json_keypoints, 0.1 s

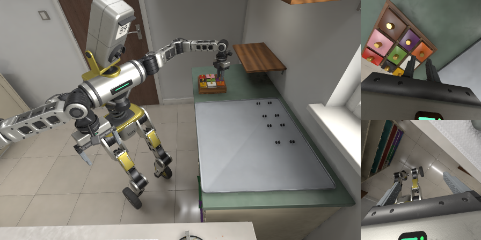R 320 -244 243, 0 0 -100, 0 -100 0, 110. L 251 630 111, 0 -1 -100, 94 -34 0, 27. Base. Camera 839 -335 753, -54 51 -67, 74 67 -8
{"right": {"points": [319.5, -244.3, 362.6, 319.5, -179.4, 242.6, 319.5, -309.4, 242.7]}, "left": {"points": [250.8, 631.3, 231.3, 272.5, 622.3, 111.4, 228.5, 638.1, 111.3]}, "base": [0.0, 0.0, 0.000]}

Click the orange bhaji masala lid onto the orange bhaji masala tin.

{"right": {"points": [319.3, -244.5, 362.5, 319.3, -179.4, 242.5, 319.3, -309.4, 242.5]}, "left": {"points": [231.3, 614.4, 272.3, 260.0, 602.8, 152.3, 201.8, 623.5, 152.3]}, "base": [0.2, 0.0, 0.000]}
